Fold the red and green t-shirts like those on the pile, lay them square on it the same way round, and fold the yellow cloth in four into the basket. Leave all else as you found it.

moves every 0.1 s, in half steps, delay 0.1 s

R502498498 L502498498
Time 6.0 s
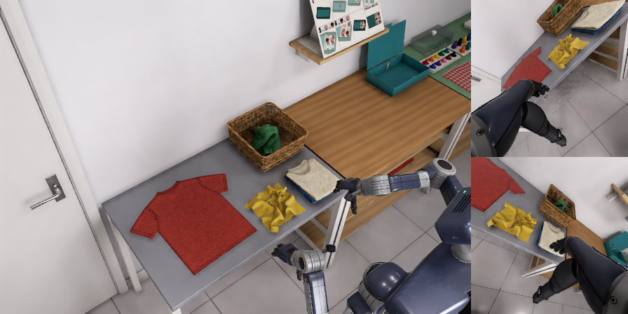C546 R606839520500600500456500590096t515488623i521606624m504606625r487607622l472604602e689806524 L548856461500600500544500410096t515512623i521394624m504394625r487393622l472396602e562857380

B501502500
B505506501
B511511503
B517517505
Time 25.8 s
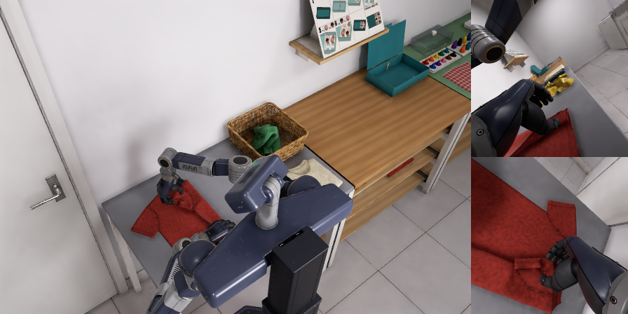C546 R434877556540588526426547452036t515521624i521573625m504573625r488572622l472575609e506814540 L492877504543584533434554448037t515479625i521427625m504427625r487427622l473425609e426856403

R510482494494504508500 L496486492494496510500
R510482494494504508500e523496521 L494486492494496510500i500501500
R508482492496504508500 L494486494492498510500e477486513
R506484494496502506500 L496488496494498508500e479488515
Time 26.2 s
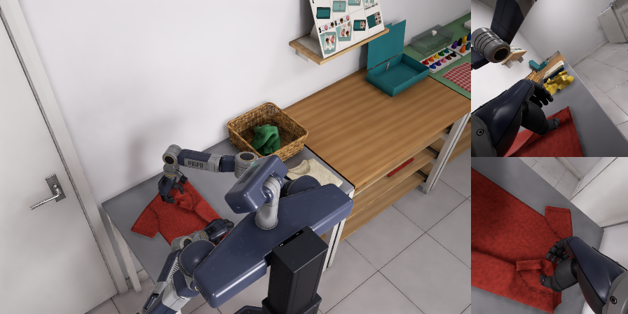C546 R436873555535591521422541453036t515521624i521573625m504573625r488572622l472575609e512813545 L490874502536588530432547443037t515479625i521428625m504427625r487427622l473425609e422853405

R506490496496502504500 L498492496496498506500
R504494498498502504500 L500496496498498504500
hold
hold
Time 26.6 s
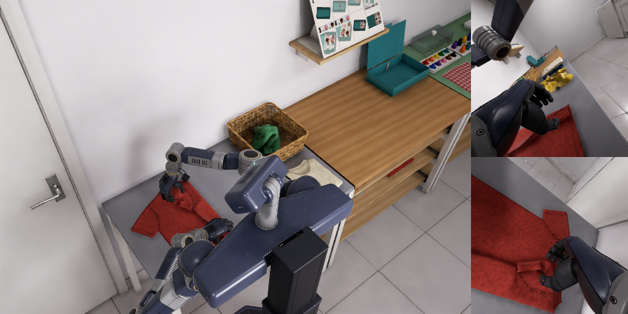C546 R436871554532593519420537453036t515521624i521573625m504573625r488573622l472575609e514814546 L489873502532591528431543441036t515479625i521428625m504427625r487427622l473425609e420852406

hold
R504500502500500502500 L506500502498500502500
R506500504498500504500 L510500506496500506500
R508502512494498508500 L518502511492502510500
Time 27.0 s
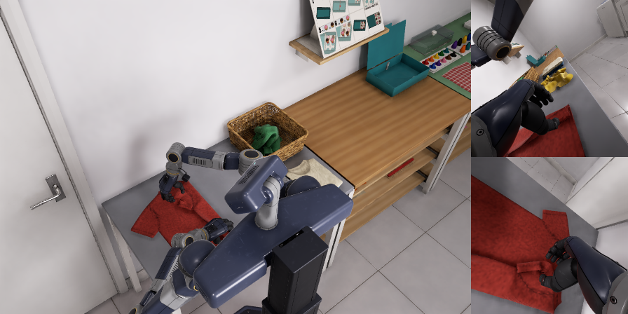C546 R436872555532593518420537453036t515521624i521573625m504573625r488572622l472575609e515814547 L490873502531591527431541441036t515479625i521428625m504427625r487427622l473425609e420853409

R507506518491498514500 L523502515487504516500
R507510522489498520500 L529506519483504521500
R509514522487496524500 L531510519481504523500
R509518522487496526500 L529516517479504525500
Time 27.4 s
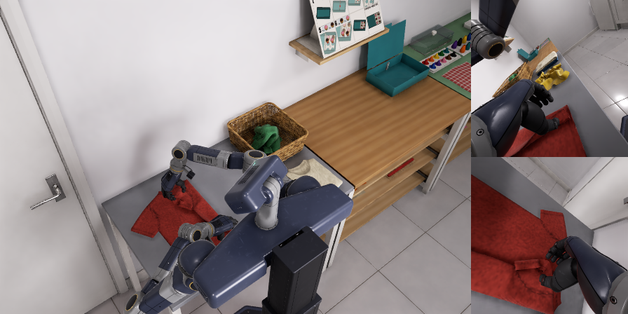C546 R437873559520597512417524449036t515521624i521573625m504573625r488573622l472575609e522819549 L494874505520597516425525439036t515479625i521428625m504427625r487427622l473425609e418853427

R509522516485496525500 L525518515479504527500
R508524510483496525500 L520520511481502527500
R506528506483494527500 L512524506481500525500
R504532500483494525500 L506528500481500523500
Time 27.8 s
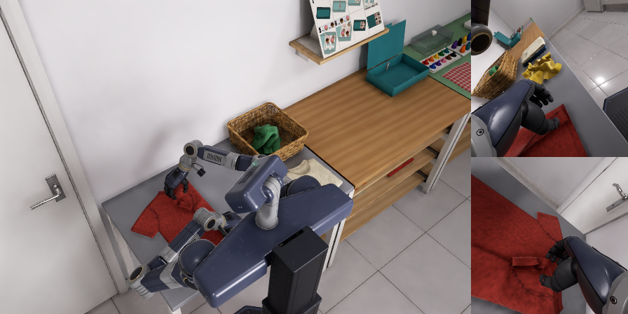C546 R437879562501600501417501445036t515521624i521573625m504573625r488573622l472575609e529828550 L498879508500600500421500439036t515479625i521428625m504427625r487427622l473425609e419849448

R504534496483494523500 L500528496483500521500
R496526488489496516500e500518490 L490524492489500516500
R489516480496498508500 L481518485496502508500
R483506475 L475510479
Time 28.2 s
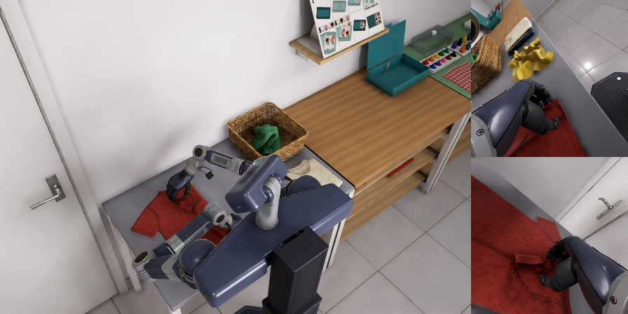C546 R436885560486599491420483442036t515521624i521573625m504573625r488573622l472575609e530833547 L496884507487598489422483439036t515479625i521428625m504427625r487427622l473425609e420847454

R481502471 L473504475
R479500469 L473502477
R481500469 L473502477
R483500471 L473500477e481494465
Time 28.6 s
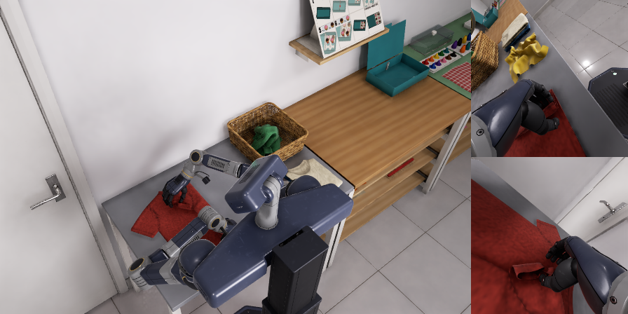C546 R432886554486599490420483442036t515521624i521573625m504573625r488573622l472575609e527834546 L490886502486598489422483440036t515479625i521428625m504427625r487427622l473425609e417847445

R481500471 L471498477
R481498469 L471498479
R481498471 L471500479
R479498471 L473500477
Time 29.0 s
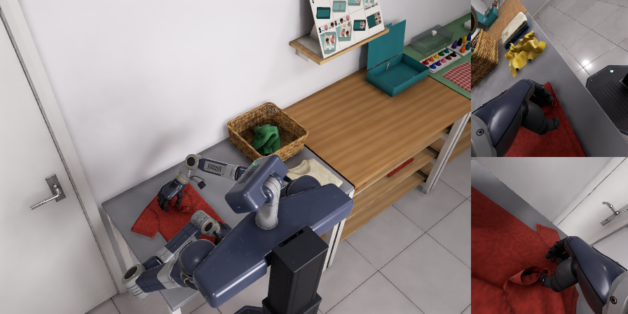C546 R427886548486599490420483442036t515521624i521573625m504573625r488573622l472575609e525835544 L484886497487599489422483440036t515479625i521428625m504427625r487427622l473425609e413846437

R479498471 L473498477
R483496473 L473498477
R487494473 L473496479
R491486476 L477486483
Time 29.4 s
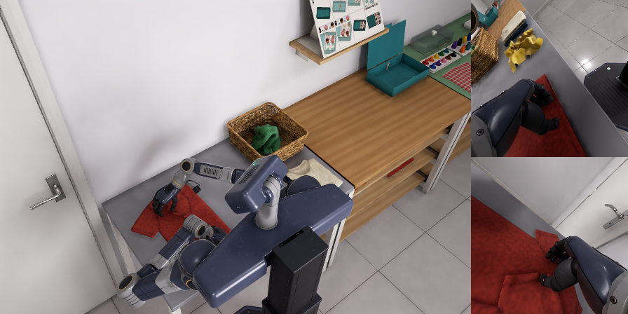C546 R423886543486599490420483442036t515521624i521573625m504573625r488573622l472575609e522835542 L477886493487599489422483440036t515479625i521428625m504427625r487427622l473425609e411845428

R495476478e500490506 L480476487
R501472484 L484474491
R502474488 L490476494
R502480492 L494482496
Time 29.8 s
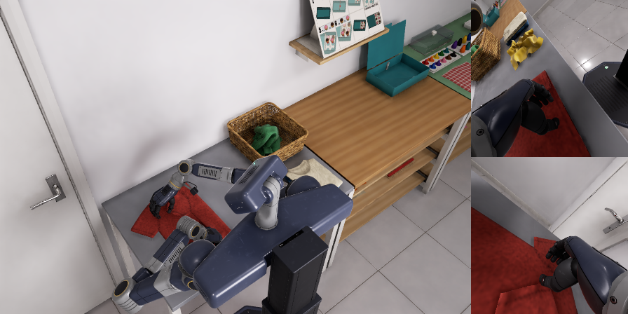C546 R422881538486599491420483442036t515521624i521573625m504573625r488573622l472575609e523834544 L473881490487599489422483440036t515479625i521428625m504427625r487427622l473425609e409842425

R502486494 L498488498
L500494500
hold
hold
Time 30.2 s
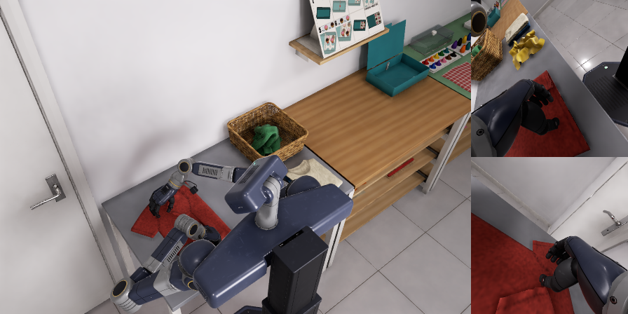C546 R422879538486599490420483442036t515521624i521573625m504573625r488573622l472575609e523833544 L472879490486598489422483440036t515479625i521428625m504427625r487427622l473425609e409842425

hold
R508496500t500506500i500496500m500495500r500495500l500495500 L494496494t500494500i500505500m500505500r500506500l500505500
R514494503500500498500 L485494485502498500500
R524488503t500505500i500496501m500494500r500495500l501495500 L467490477502498498500t500494500i500505500m500505500r500506500l500505500e494486444
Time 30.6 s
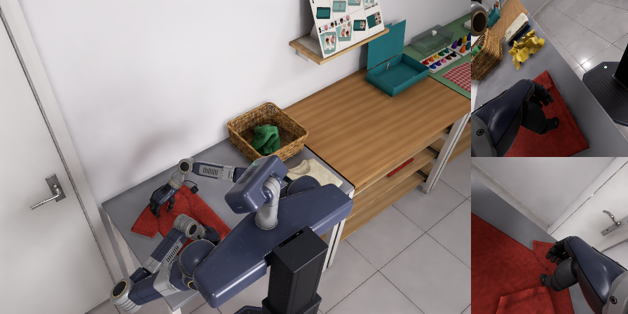C546 R423879538487599490420484442027t515526625i521569625m504568625r488568622l472570609e524833545 L469878488487599490422483439027t515474625i521433625m504432625r487432622l472430609e408841422

R534484505502500498500i500496500r500497500l501497500 L449486468504498496500t501496499i500502500m500501500l500503500e497478422
R546482504502502496500t500503500i500499500m500499500l500498500 L433482465504498496500t501487497i500507499m500504499e504480408
R552480500502502494500t500511498i500495499m500497499 L425480465504498494500t500496499i500502500m500501500e514482408
R556478498502500494500t499500500i500498500m500499500 L419480469504498494500t501491498i500505499m500503499
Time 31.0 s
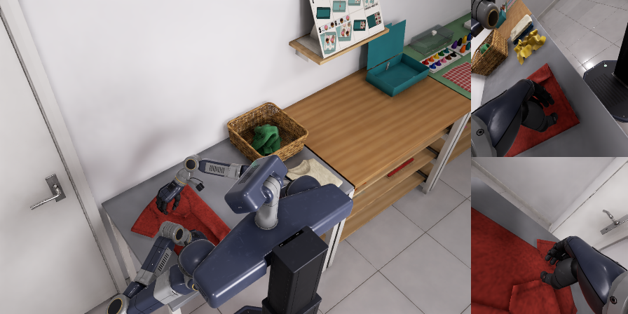C546 R432875539489599492419487443020t515531624i521566625m504565625r488566622l472568609e532834548 L456875482490599493423488438014t516465623i521438625m504435625r487434622l472432609e409837403

R558480492502498496500t500497500i500499500 L415482475504498496500t499507502i500497501m500500501
R559482484504500494500m500501500 L413484485504498496500
R559486474504500494500t500498500e548500512 L412486495504498494500m500499500
R560490460502500494500e548500510 L414492509502498496500i500499500
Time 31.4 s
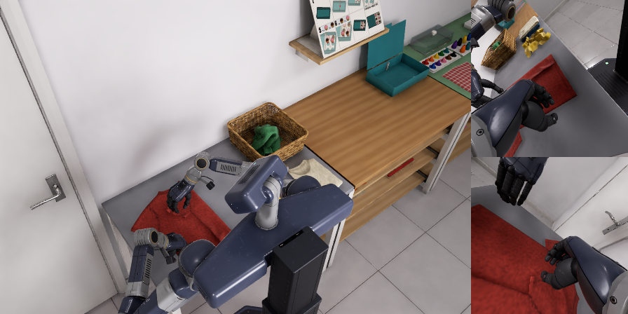C546 R444871536493600495419491442022t515528624i521565625m504565625r488566622l472568609e543834551 L437871478495600496423494436021t515471625i521435626m504435626r487434622l472432609e413834391

R560494448502498494500 L417496523502500496500
R558498442504498494500 L420498537502500496500
R554500438504496494500 L424498545504500498500e472486547
R553500436502496494500 L430498551504500498500e470482553
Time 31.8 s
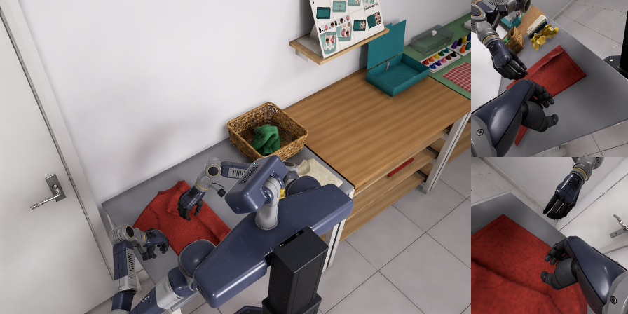C546 R458871522497600498420497441022t515528624i521565625m504565625r488566622l472568609e553836551 L417871487499600499423498436022t514472625i521435626m504434625r487434622l472432609e409832398

R552498438502496494500 L434498557e470482563
R550498438 L438500562e471482569
R547498436500498498500 L441500566502500500500e477484573
R537502427 L449502570e481484577
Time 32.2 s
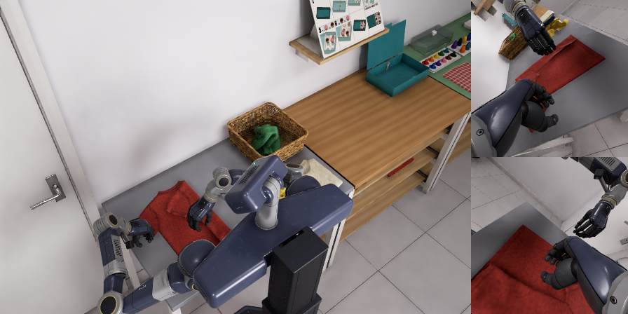C546 R467871510499600499420499439022t515528624i521565625m504565625r488566622l472568609e558838550 L405871499500600500423500436022t514472625i521435626m504434625r487434622l472432609e403828412

R521508421 L457508570e485484579
R501514416 L467514567
R485520415 L475520563
R473526417 L480526559
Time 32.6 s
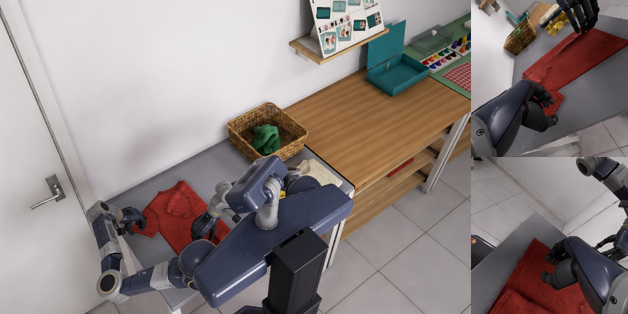C546 R468874492500600499421499439022t515528624i521565625m504565625r488566622l472568609e552842548 L397874514500600500423500436022t514472625i521435626m504434625r487434622l472432609e401826429

R467528425500500500500e433512481 L482528555
R466534439e441510480 L484532545
R468536455 L489534534
R477528471 L495528520
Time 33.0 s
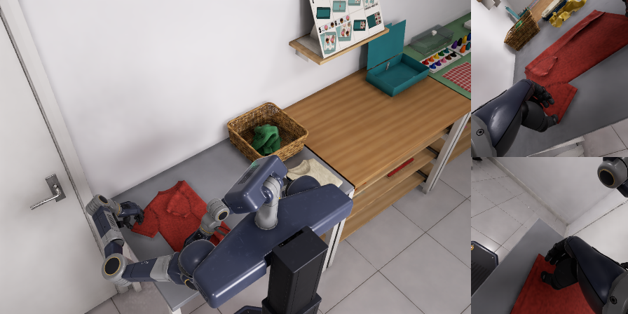C546 R460881479501600499421500439022t515528624i521565625m504565625r488566622l472568609e539845544 L393881525500600500423500436022t514472625i521435626m504434625r487434622l472432609e403826442

R487518483 L498518510
R494508494 L500508504
R500502498
hold
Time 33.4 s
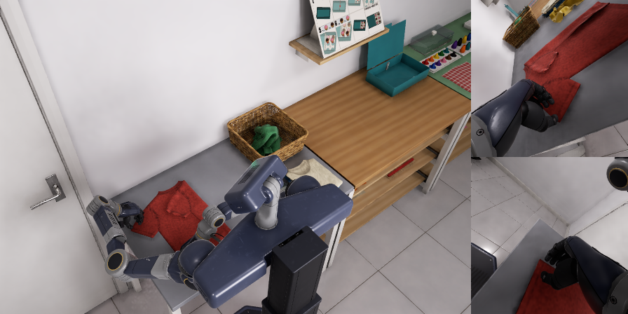C546 R458884477500600499421500439022t515528624i521565625m504565625r488566622l472568609e537846542 L392884526500600500423500436022t514472625i521435626m504434625r487434622l472432609e404827444

hold
R502502500 L502502500
R502508500502500500500 L502506502
R504514500 L502512502
R504516500 L502516502
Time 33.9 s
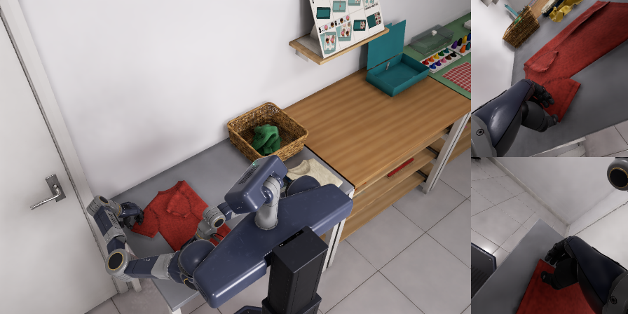C546 R458885477500600500421500439022t515528624i521565625m504565625r488566622l472568609e538847542 L392885527500600500423500436022t514472625i521435626m504434625r487434622l472432609e404827445

R504514502 L502514502500500500500
R502510500 L502508502
L502502502
hold
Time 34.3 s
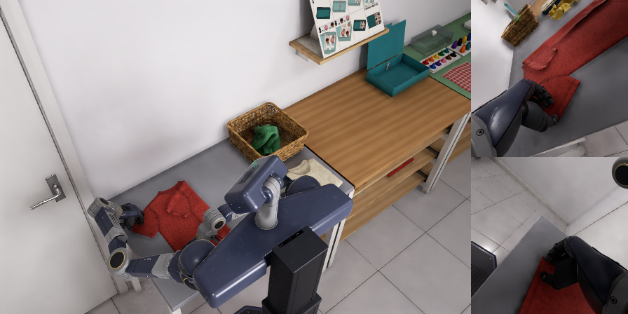C546 R458888477500600500421500439022t515528624i521565625m504565625r488566622l472568609e539848541 L392888527500600500423500436022t514472625i521435626m504434625r487434622l472432609e405828447

hold
R504500500
hold
hold
hold
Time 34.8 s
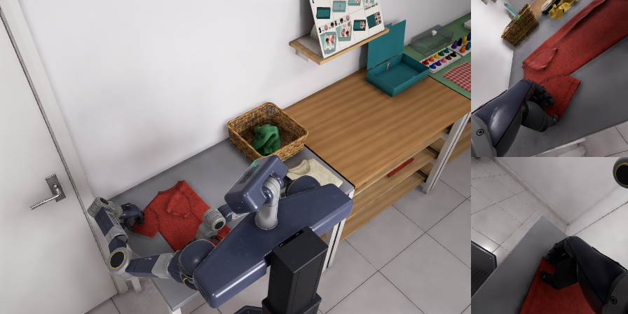C546 R458888477500600500421500439022t515528624i521565625m504565625r488566622l472568609e539848541 L392888527500600500423500436022t514472625i521435626m504434625r487434622l472432609e405828447

R502500498 L502500498
R502502498 L502502498
R502506500 L504504498
R502506500 L504504500
L502504498
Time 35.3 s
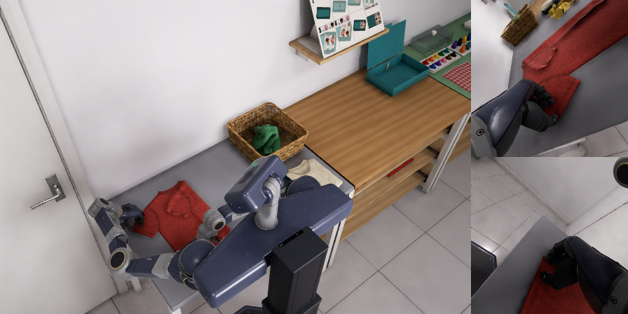C546 R458889477500600500421500439022t515528624i521565625m504565625r488566622l472568609e539848541 L392889527500600500423500436022t514472625i521435625m504434625r487434622l472432609e405828447

R502504500 L502506498
hold
R502506500 Lt501500500m500500501
L502506498498500500500t501499499
Rt500500501 Li500499500
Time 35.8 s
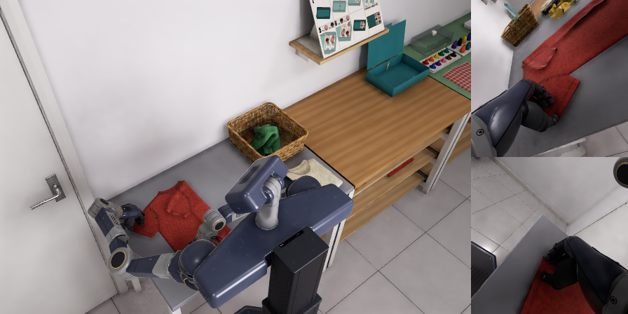C546 R458889477500600500421500439022t515528624i521565625m504565625r488566622l472568609e539848541 L392889527500600500423500436021t515471624i521435625m504435625r487434622l472432609e405828447

Rm500501501
R502504500
L502506498t500501500
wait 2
R504506502t500506500i500496500m500495500r500495500l500495500 L504506500t500497500i500503500m500505500r500506500l500505500
R508504504 L508506502
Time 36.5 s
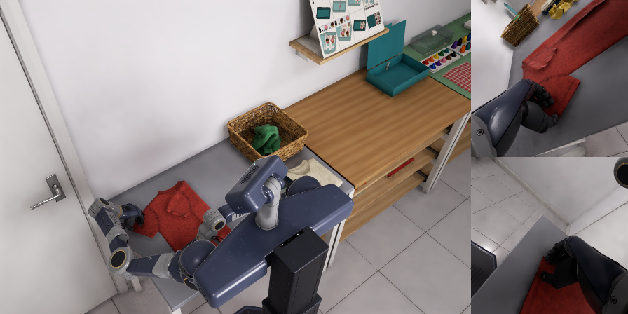C546 R459889477500600500421500439020t515530625i521564625m504564626r488565622l472567609e539848541 L392889528500600500423500436020t515471624i521436625m504437625r487436622l472433609e406828447

R512504506t500507499i500496500m500494499r500495500l500495500 L512506504i500503500m500505500r500506500l500505500
R512504508t500507499i500496500m500494499r500495500l501495500 L512506506t500497501i500503501m500504501r500506500l500505500
R510504506i500496500m500495500r500495500l501495500 L510506504i500502501m500504501r500506500l500505500
Rt500503500i500495500m500496500r500495500l500495500 L508506502t500496500i500502501m500504501r500506500l500505500
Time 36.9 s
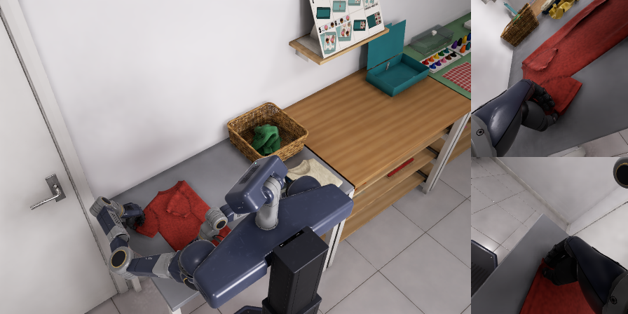C546 R460889479500600500421500439004t515538624i521559625m504557625r488558622l473559609e542848541 L394889529500600500423500436010t515468625i521443625m504444625r487444622l472440609e406829448

Rt500503500i500495500m500495500r500495500l500495500 Lt500494499i500504500m500504500r500506500l500505500
R502506500i500495500m500495500r500495500l500495500 L504506498t500494499i500504500m500505500r500506500l500505500
Rt500504500i500495500m500495500r500494500l500495500 Lt500495500i500504500m500504500r500505499l501505500
R502504502t500502500i500494499m500494499r500494500l500495500 Lt500496500i500504500m500504500l501506500
